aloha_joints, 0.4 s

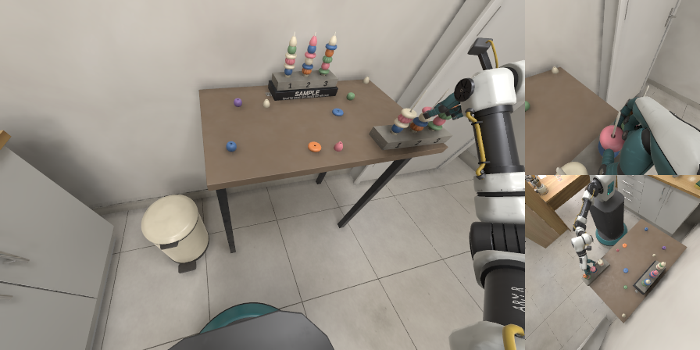R joints 51 63 83 40 -81 64, 573 -651 102, 43 19 -88, 40 -92 0, 24, tips 16 19 107, 17 73 108, 6 44 67, -10 41 59, -21 41 53. Torso joints 138. Base. Head -14 37. Camera 206 -27 409, 59 -19 -79, -24 -97 6
[0.892, 1.101, 1.448, 0.692, -1.406, 1.125, 0.25, 0.016, 0.019, 0.107, 0.017, 0.073, 0.108, 0.006, 0.044, 0.067, -0.010, 0.041, 0.059, -0.021, 0.041, 0.053, 0.138, 0.000, 0.000, 0.000, -0.247, 0.640]

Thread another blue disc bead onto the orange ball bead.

[0.892, 1.101, 1.448, 0.692, -1.407, 1.125, 0.32, 0.016, 0.015, 0.108, 0.016, 0.079, 0.108, 0.006, 0.044, 0.074, -0.010, 0.041, 0.065, -0.021, 0.039, 0.058, 0.139, 0.000, 0.000, 0.000, -0.247, 0.640]
